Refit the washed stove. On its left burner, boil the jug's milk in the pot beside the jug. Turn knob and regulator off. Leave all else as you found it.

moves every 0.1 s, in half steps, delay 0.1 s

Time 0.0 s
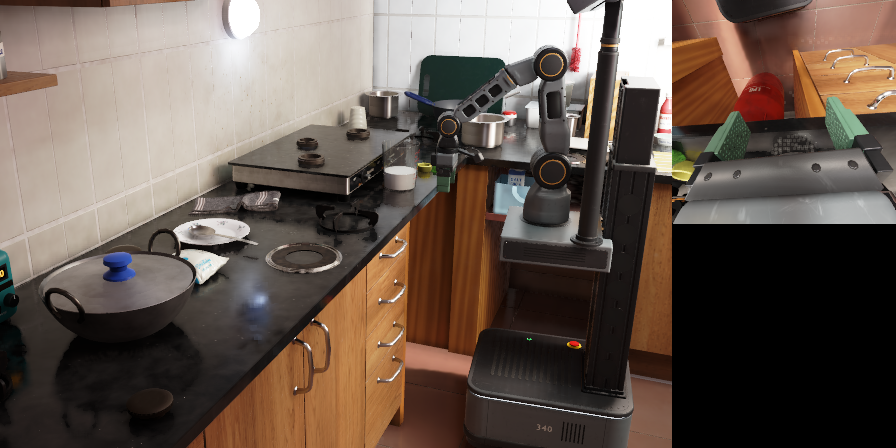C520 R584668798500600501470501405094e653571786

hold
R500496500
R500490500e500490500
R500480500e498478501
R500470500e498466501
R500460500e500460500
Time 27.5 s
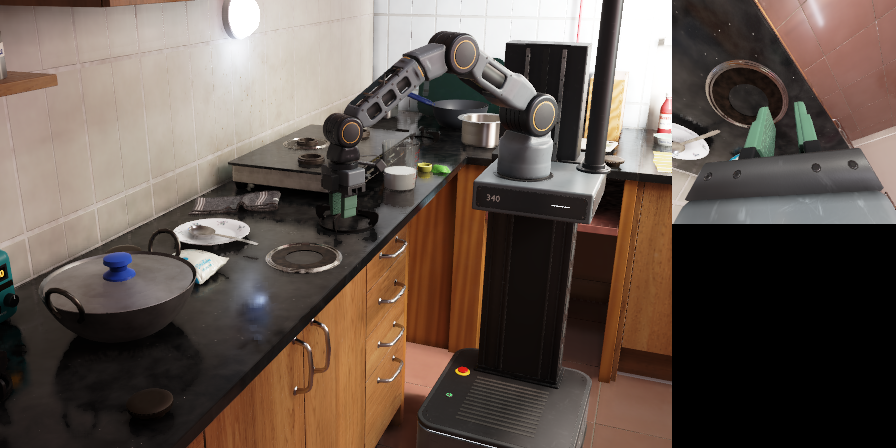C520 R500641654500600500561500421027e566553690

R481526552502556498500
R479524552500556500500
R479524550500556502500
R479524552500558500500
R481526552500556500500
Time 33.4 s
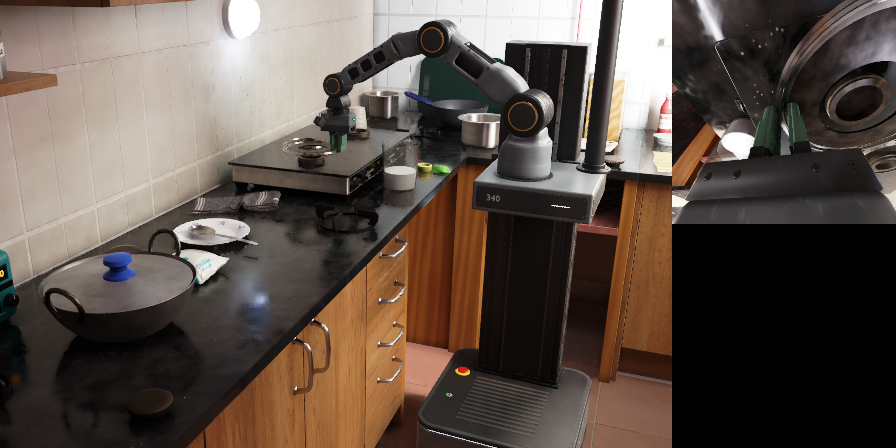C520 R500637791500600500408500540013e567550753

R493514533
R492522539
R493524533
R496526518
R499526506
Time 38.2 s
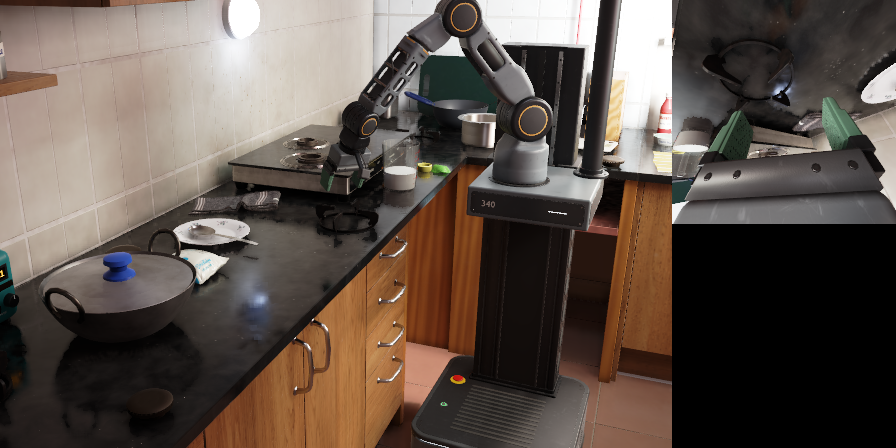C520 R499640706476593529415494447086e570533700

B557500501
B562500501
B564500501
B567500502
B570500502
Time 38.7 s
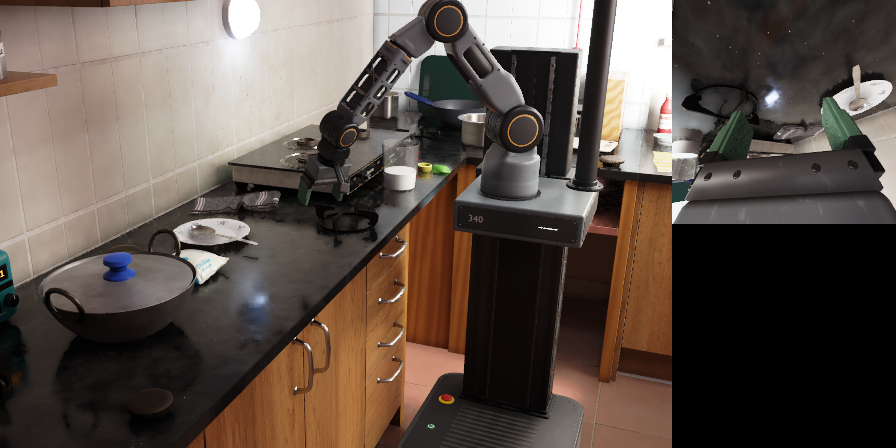C520 R487640680476593529415494447086e556533671

B570500502
B570500502
B570500502
B570500502
B567500502
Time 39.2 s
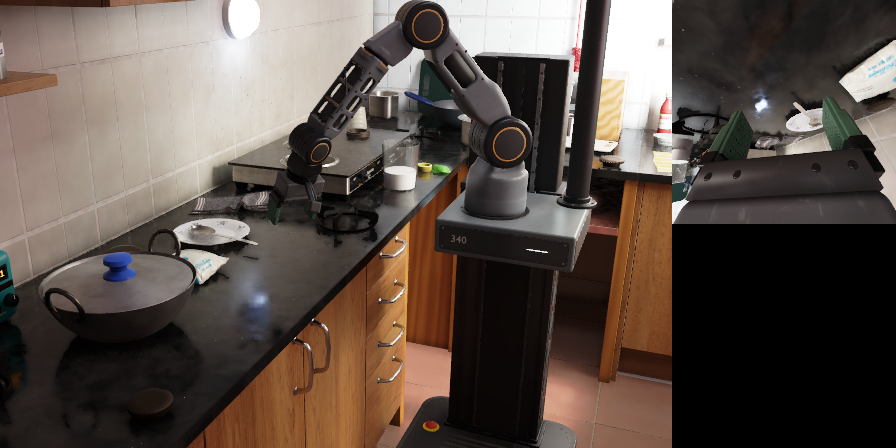C520 R471640645476593528416494447086e540533636

B562500501
B559500501
B554500501
B548500501
B543500501
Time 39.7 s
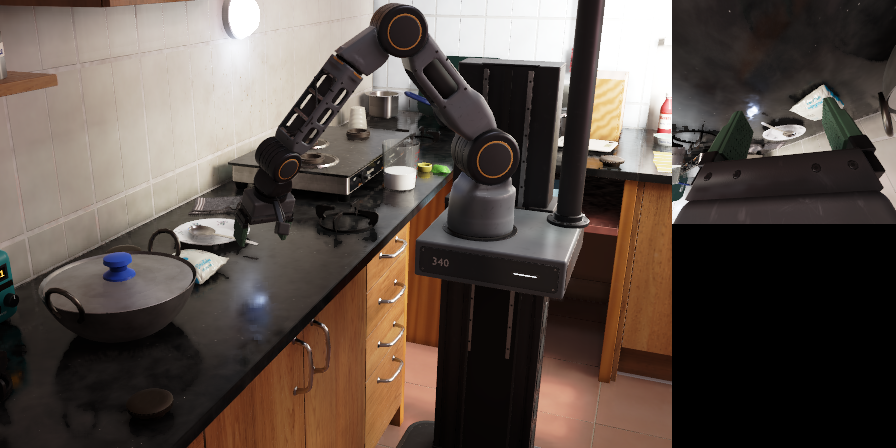C520 R455640609475593529416494446086e526533605

B536500501
B529500501
B521500501
B514500500
hold
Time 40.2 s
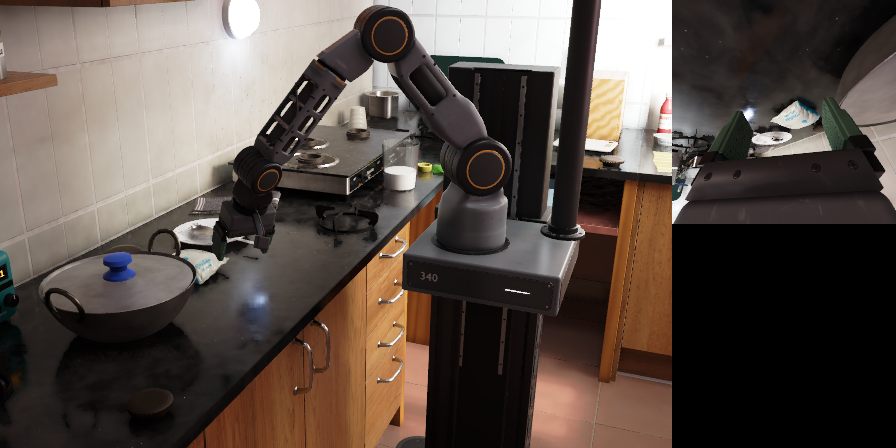C520 R448640593475593528416494446086e519533588

hold
hold
hold
hold
hold
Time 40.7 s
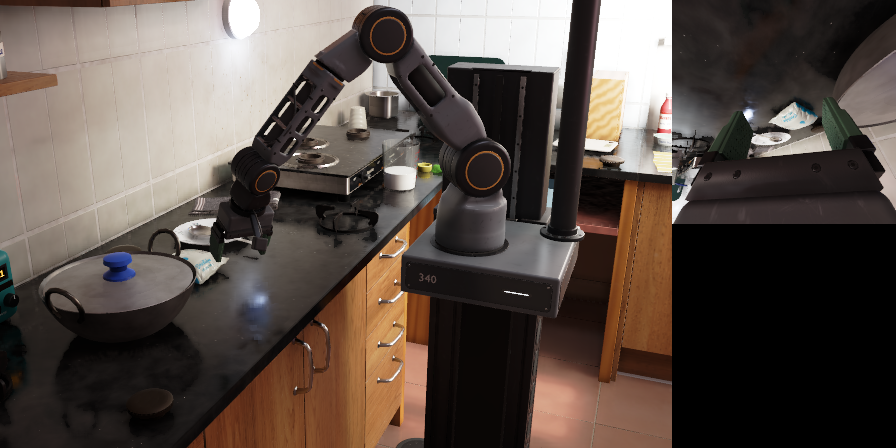C520 R447640591475593528416494446086e518533586

R496504469502490500500
R490510436504480502500
R485514408503470504500
R483518393503464504500
R482520385503460504500
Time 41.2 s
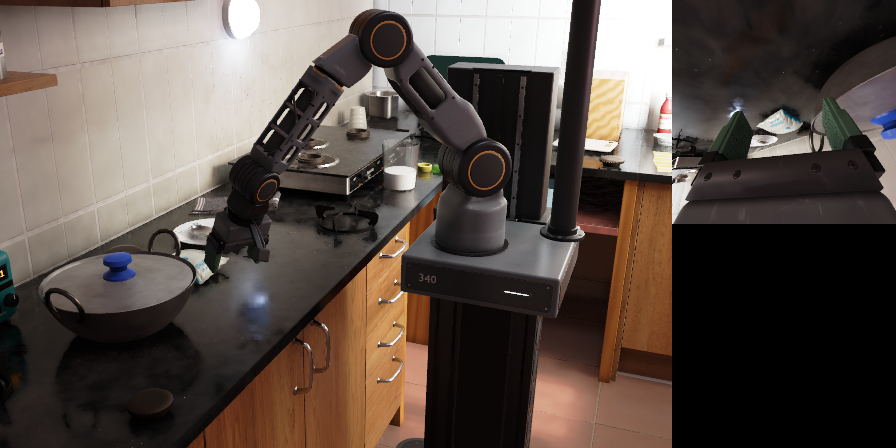C520 R445641579470592527424494435086e517535581

R484522383505458507500
R484524385505456507500
R486526385505456507500
R486524383505454509500
R484520381505452509500
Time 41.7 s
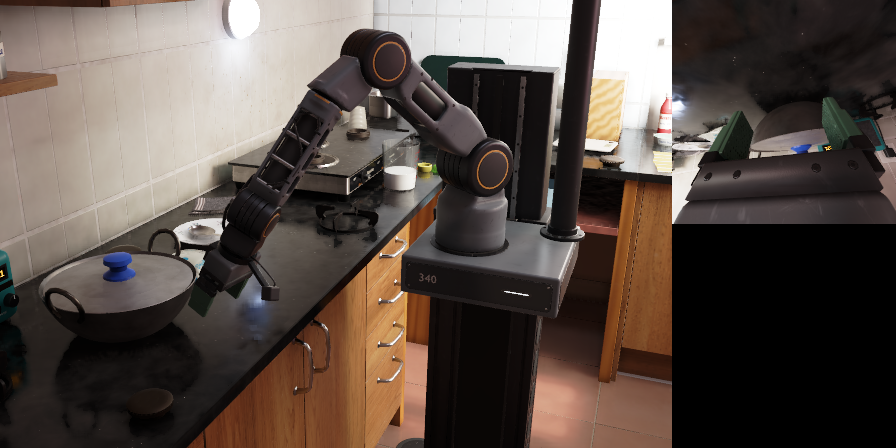C520 R440648547456588517456495410086e514543566

R484514383505454509500
R482508383503456508500
R482506383503458508500
R483508391503462508500
R487518424503474506500
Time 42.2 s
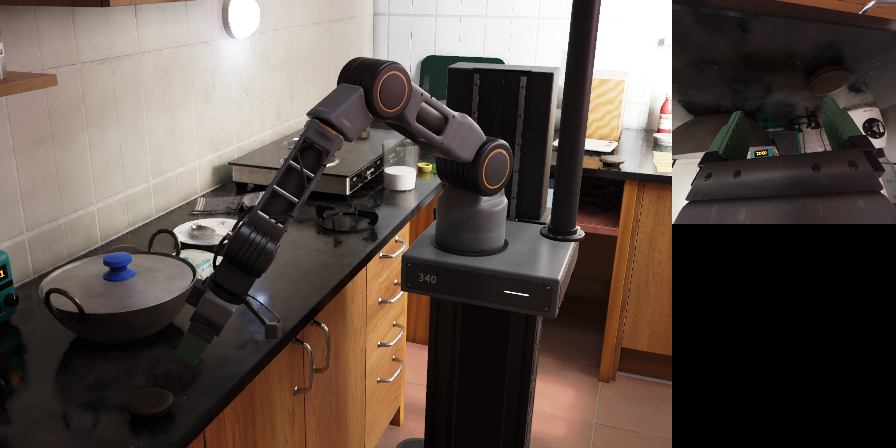C520 R436652515446584500498498400086e513553553

R491524457501484504500
R494516483
R499504496
R500500500
hold
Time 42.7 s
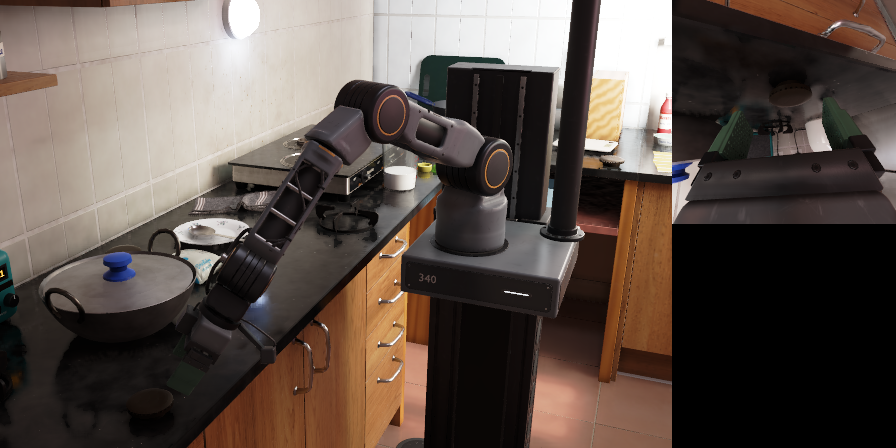C520 R434656503444583494511500401086e512561548

hold
R482504496
R465510492
R453514490
R451514488
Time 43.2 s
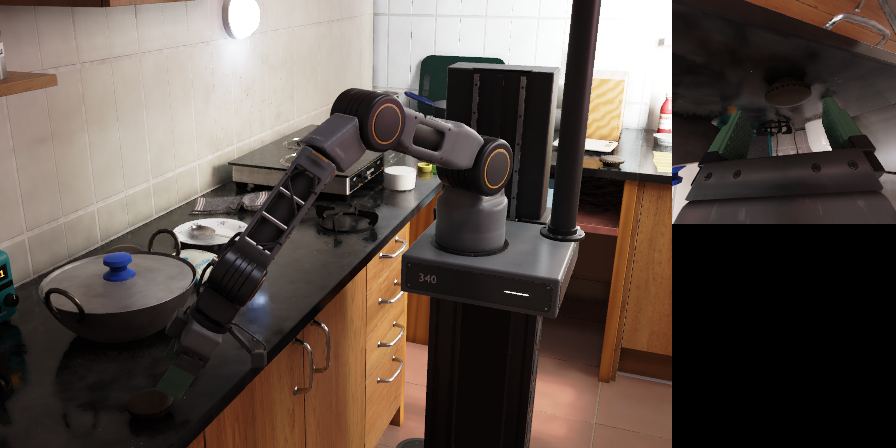C520 R429657502444583494511500401086e510564548

R453514488
R455518488
R469524492
R484528496
R494526497
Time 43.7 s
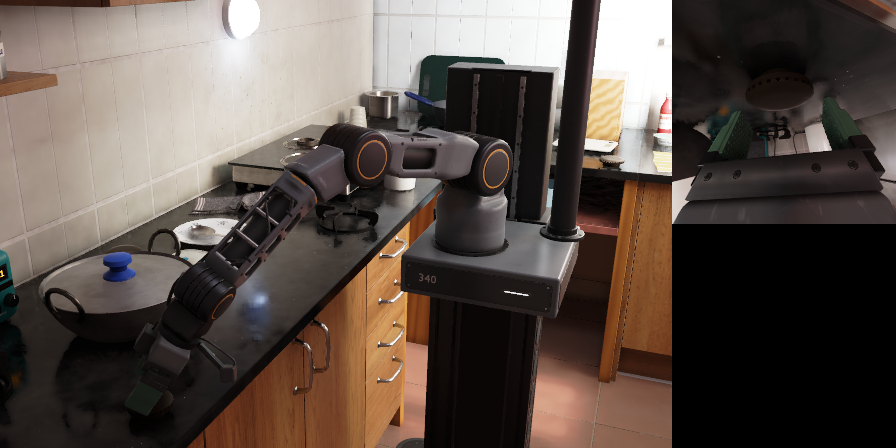C520 R418663499444583494511500401086e505579547

R498522500
R500512500
hold
hold
R502500500500498500474
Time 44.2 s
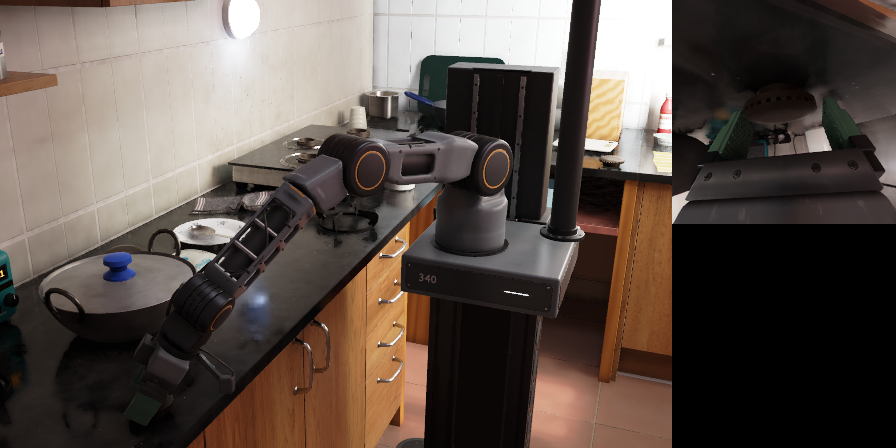C520 R417666499444583494511500401086e504583547

hold
hold
hold
hold
hold
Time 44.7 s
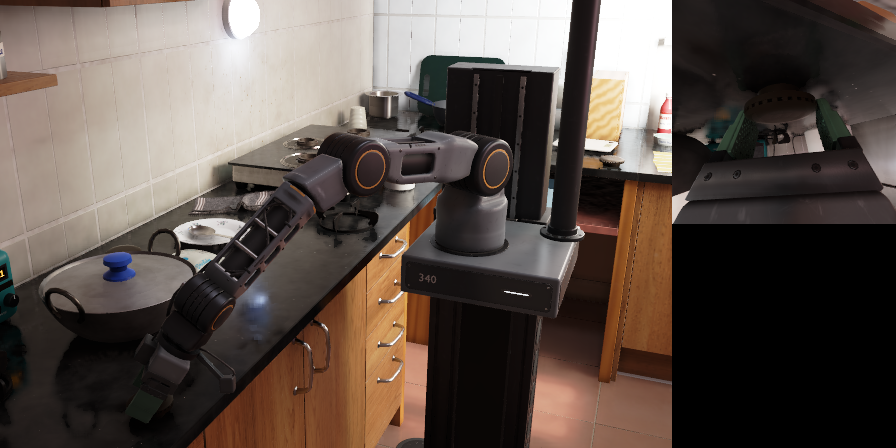C520 R418666499444583493512500401071e504583547

hold
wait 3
R500466500
R502432496500498500500
R515404480500490500500
R529398459500478500500
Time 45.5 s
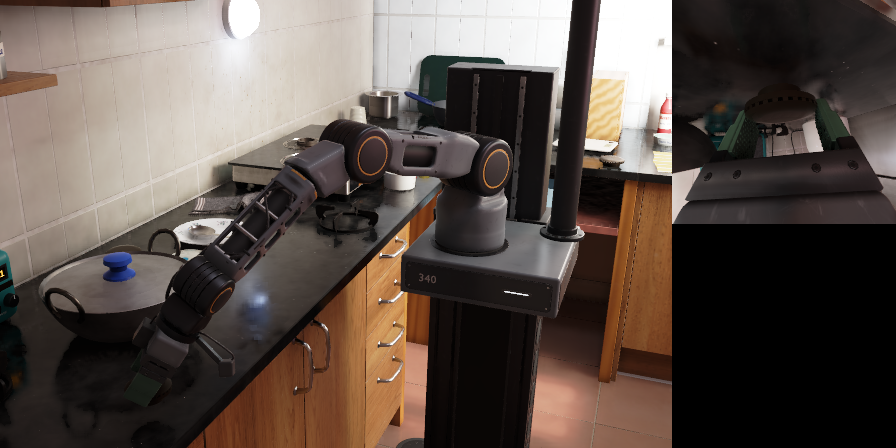C520 R418657498444583492513500401071e505577547

R542398439500466500500
R553408426500458500500
R556414420500454500500
R554418424500454500500
R544436441498462498500
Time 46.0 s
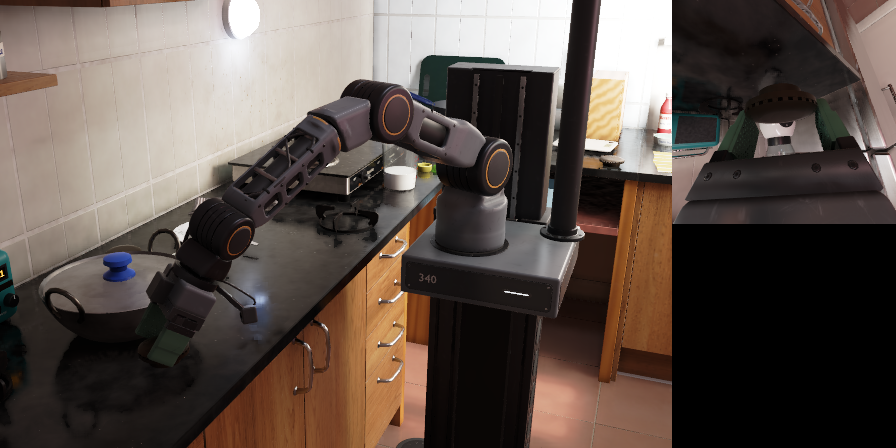C520 R431631480450582474547501412071e514560547

R529456457498474500500
R513478477500486500500
R505492493
hold
R500498500
hold
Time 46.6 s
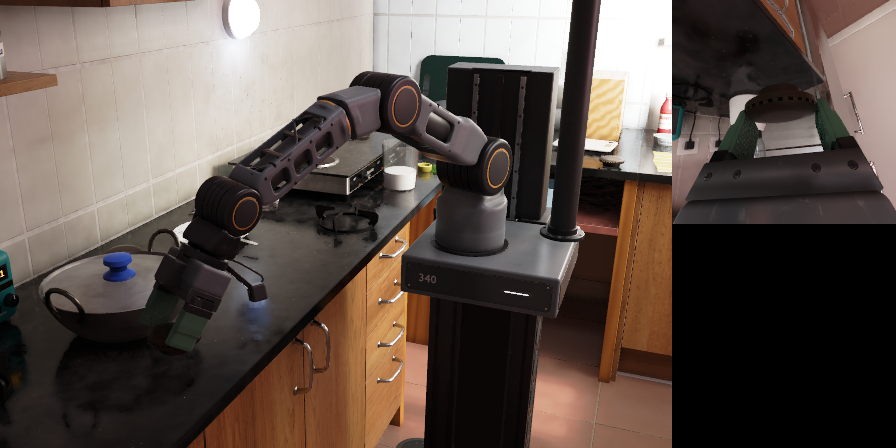C520 R436623473455583466561500421071e517557546

B493500500
B481500500
B467500500
B456500500
B448500500
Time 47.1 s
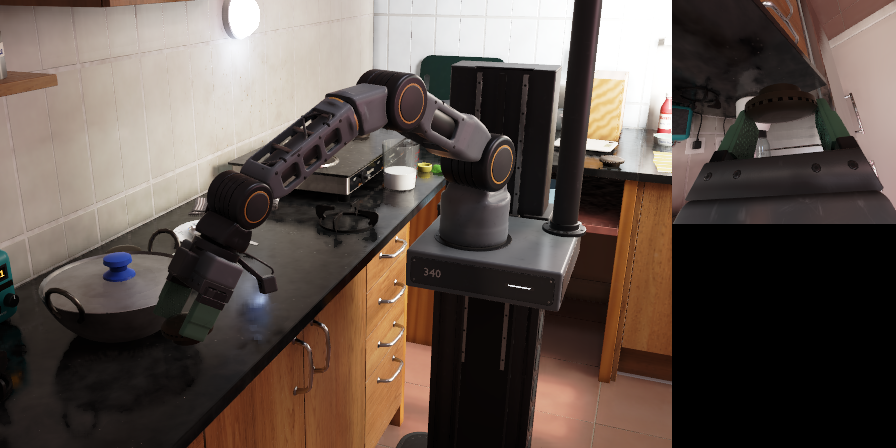C520 R441623482455583466561500421071e520557553

B442500500
B440500500
B439500500
B443500500
B449500500
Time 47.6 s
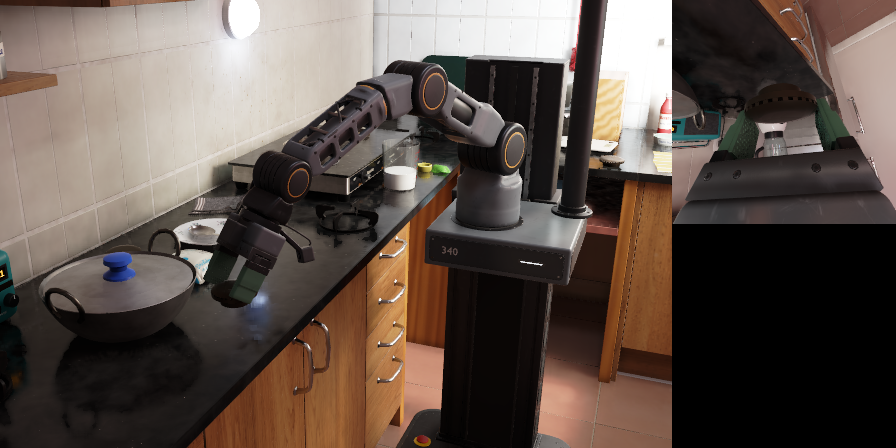C520 R454623511455583466561500421071e533557582

B459500500
B472500500
B484500500
B493500498
B493500492
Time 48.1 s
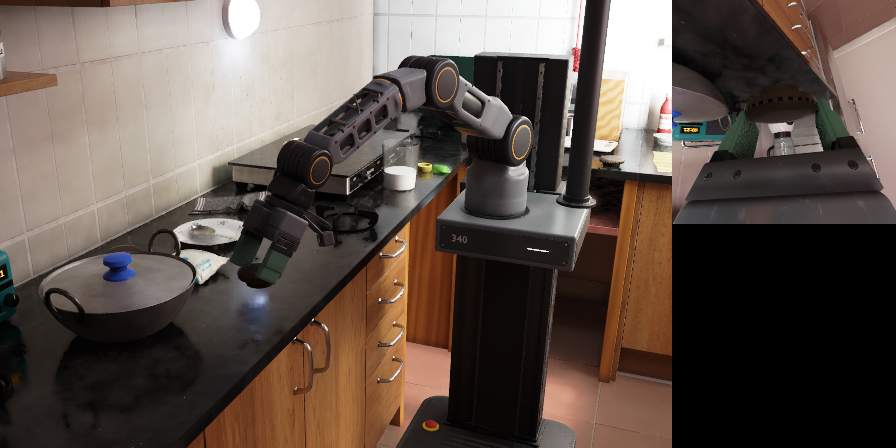C520 R461623527455583466561500421071e541557600

B486500483
B477501474
R499496506 B469501465
B461502459
R500498502 B455502452
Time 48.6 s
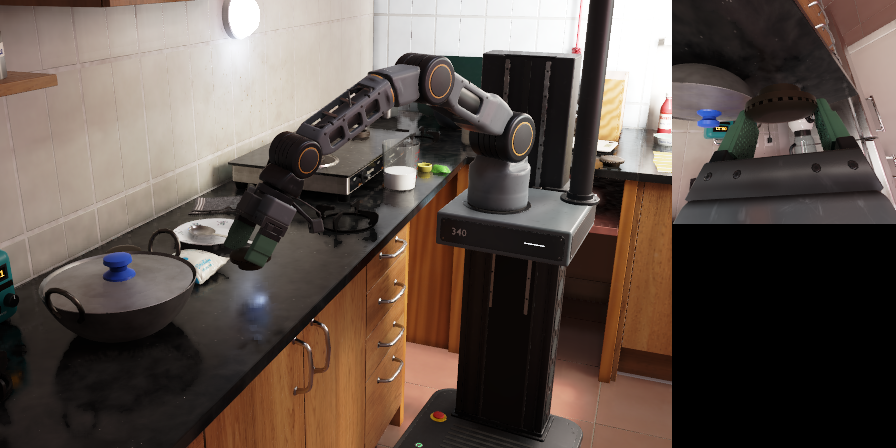C520 R454623550452583470554500416071e541557613

B449503446
B443503440
R500498504 B439504435
B436504432
B433505429
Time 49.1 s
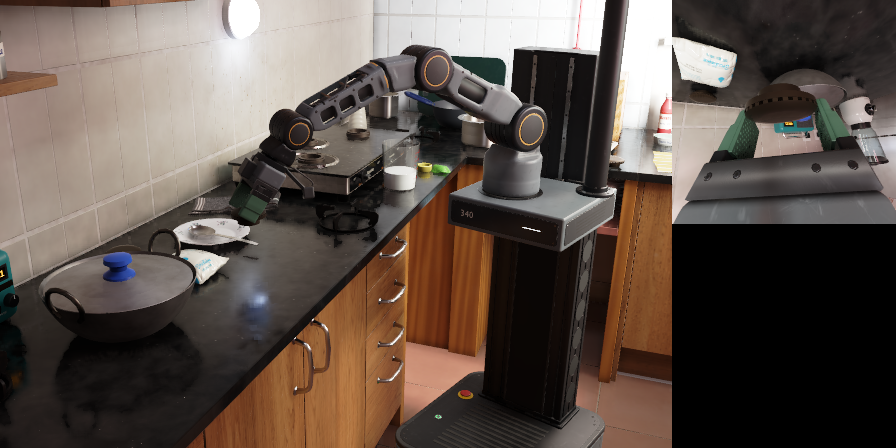C520 R447623612447583482533500406071e546557651

B431505428
B431505428
B430505428
B432505429
B434504431
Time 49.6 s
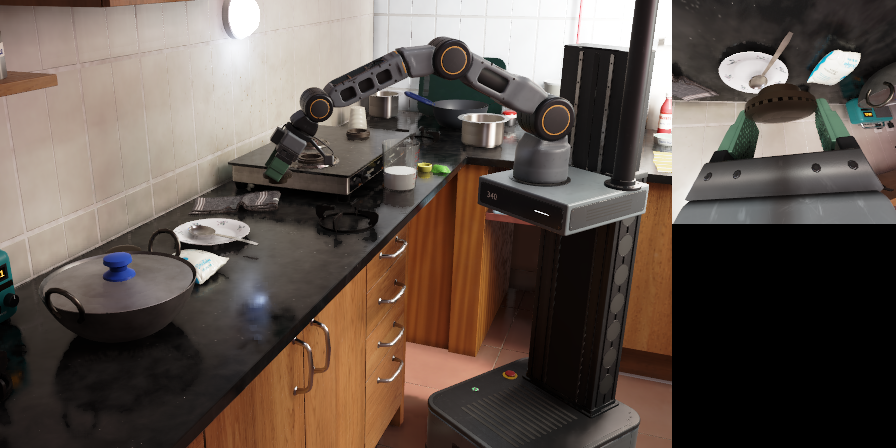C520 R460623688444583497505500400071e565557697

B437504434
B441504437
B446503442
B450503449
B457502455
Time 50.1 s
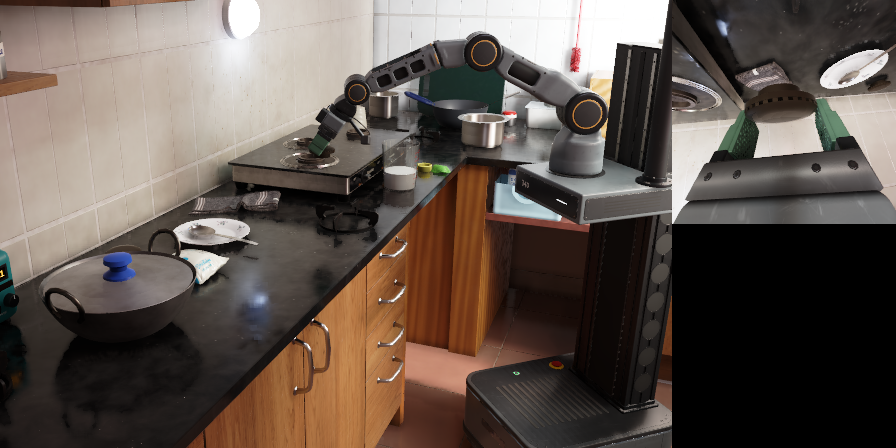C520 R487623748445583511481500402071e593557733

B464502463
R496502496 B471501471
B479501478
R500498497 B487501487
R498500496 B495501493
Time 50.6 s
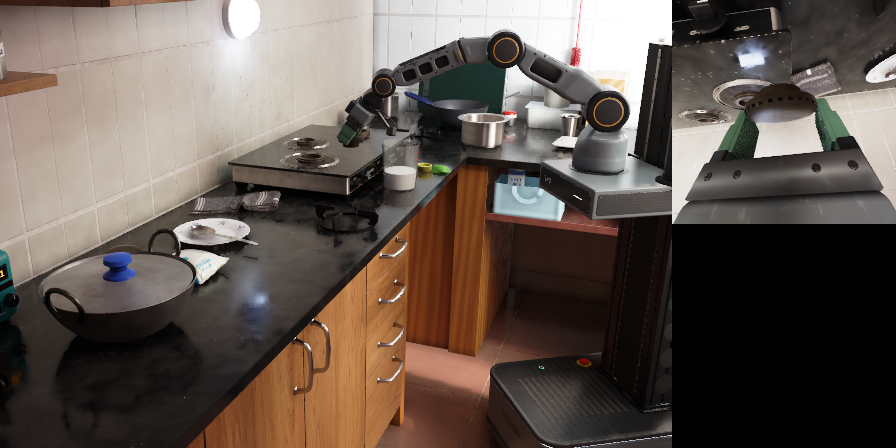C520 R506623774446583517469500405071e611557748

B506501492
B518500480
R496504502 B529500464
B539499450
R500500503 B549498441
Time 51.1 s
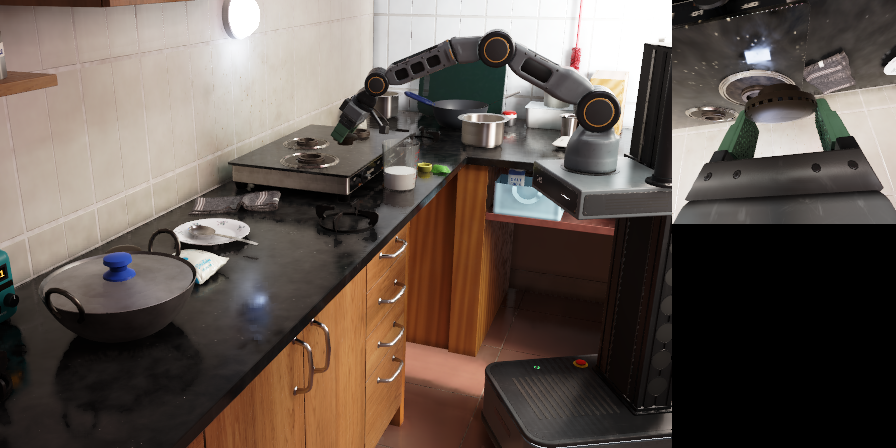C520 R500623784448583521464500407071e606557751

R499500502 B556497434
R498502503 B560496431
B564495428
B565495428
B563495432
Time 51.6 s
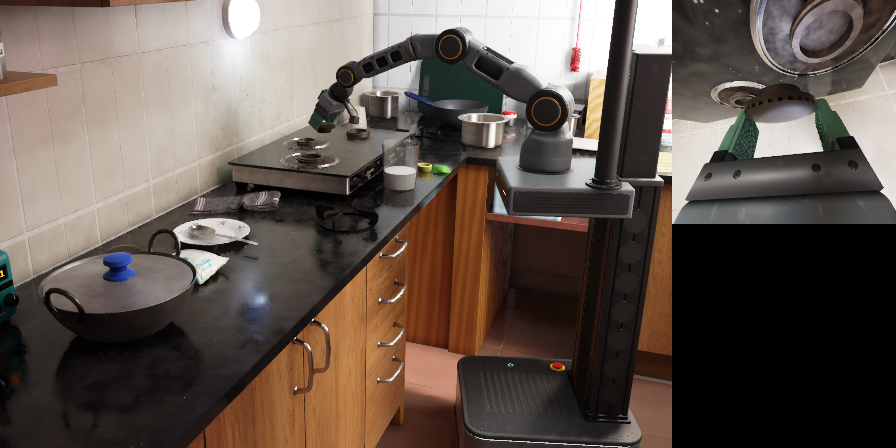C520 R485623828454583533442500419071e581557770

B557496439
B550496447
B541497457
R503496497 B532498468
B521498481
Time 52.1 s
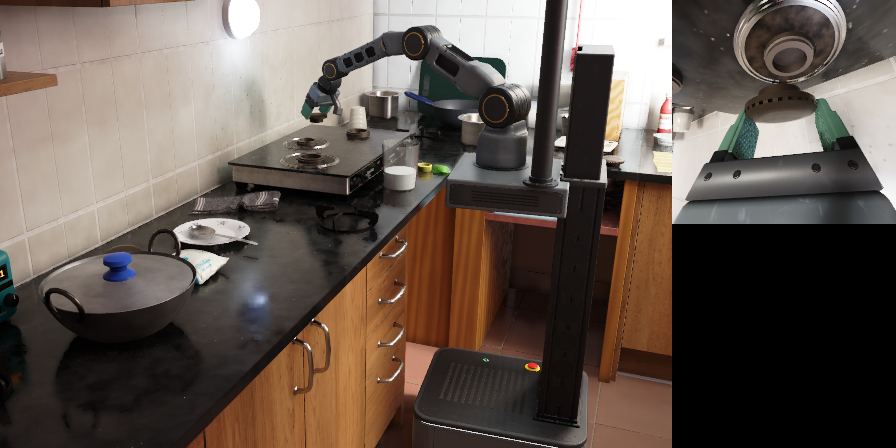C520 R480623868462583541426500432071e561557792

R501496496
R501496496
hold
hold
hold
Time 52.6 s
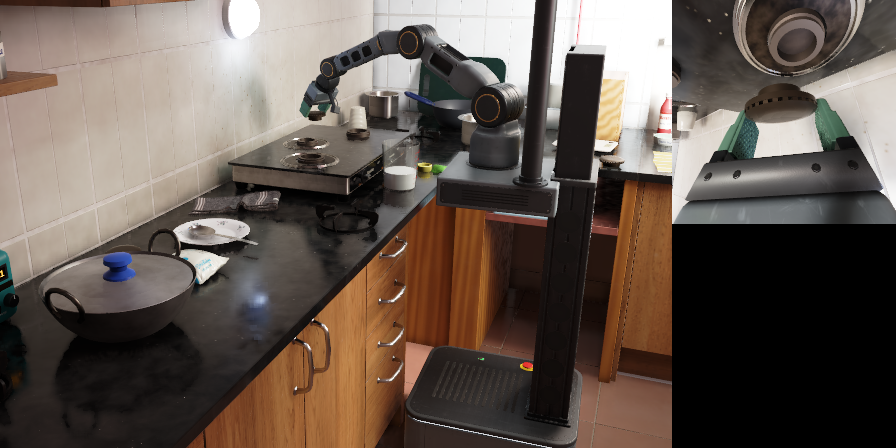C520 R479623871463583542425500434071e558557795

hold
hold
hold
R494510489500492500500 B500500500
R486524477500482500500
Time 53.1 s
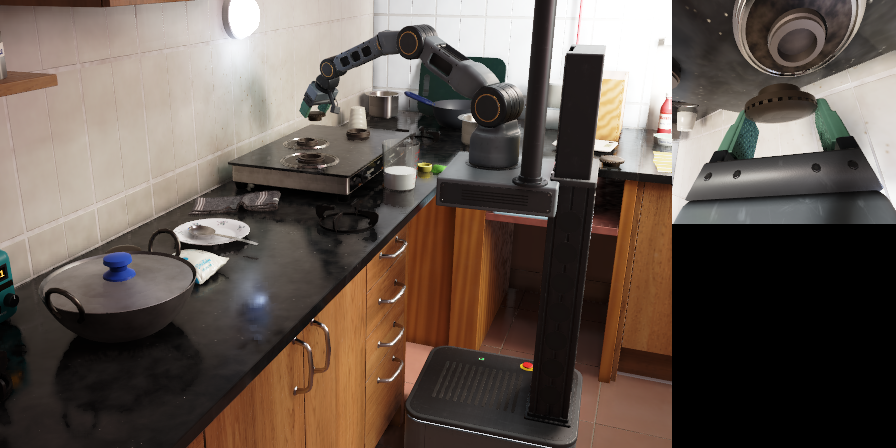C520 R479623871462583542425500433071e558557796

R481538470500478500500
R481546470500478500500
R490542480500486500500
R498532491500494500500
R500514498
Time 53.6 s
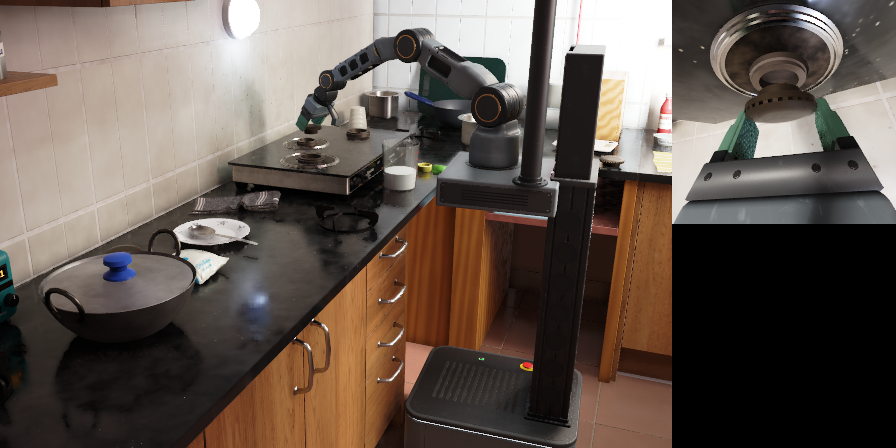C520 R475634864456583535437500422071e556559795

R502504500
hold
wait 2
R490506510
R480514521
R480522521
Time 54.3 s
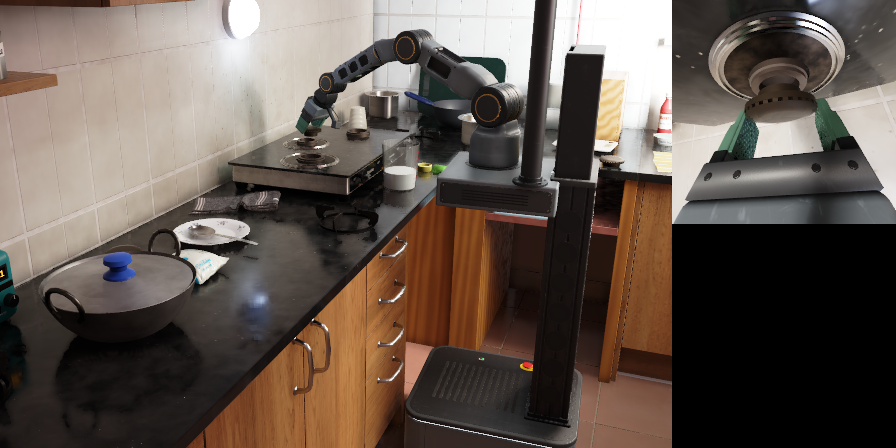C520 R474635865456583535438500422071e555561796

R487522514
R495522507
R499518504
R500516500
hold
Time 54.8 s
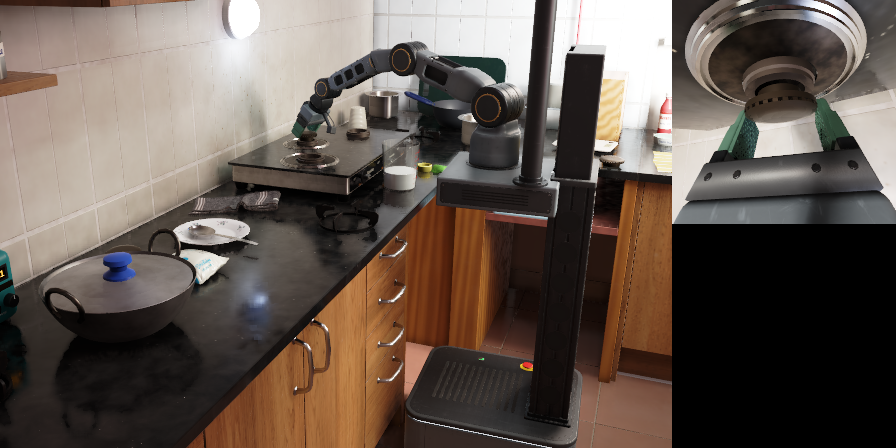C520 R471640868456582536438500422071e553569798

hold
R498512502
R493508505
R493508505
hold
hold
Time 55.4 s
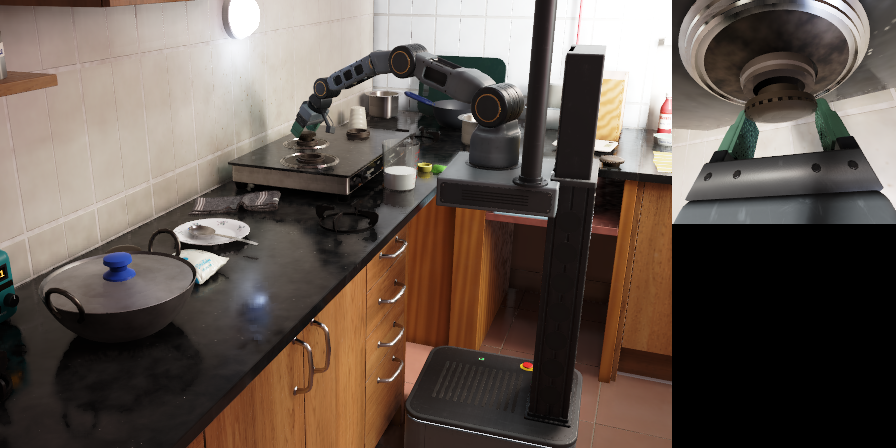C520 R470640869456583535438500422071e552571799

R505508497
R507508493
R512508490
R512508490
hold
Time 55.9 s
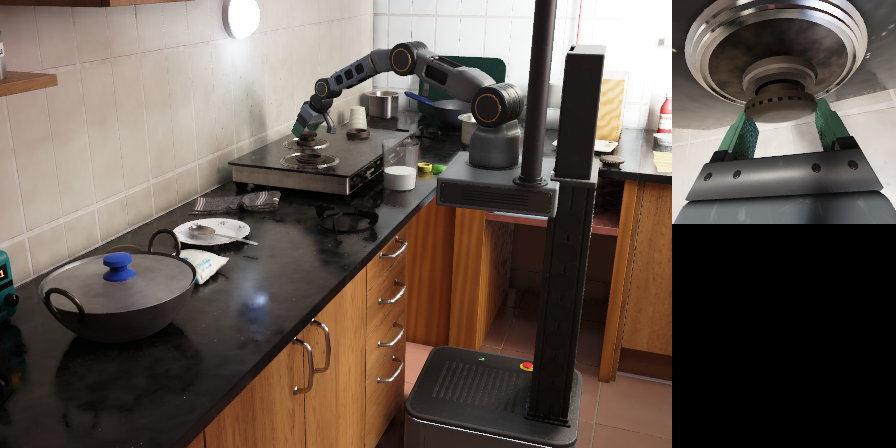C520 R471640868456582536438501422071e553568798

hold
hold
hold
R500502500
R500506500
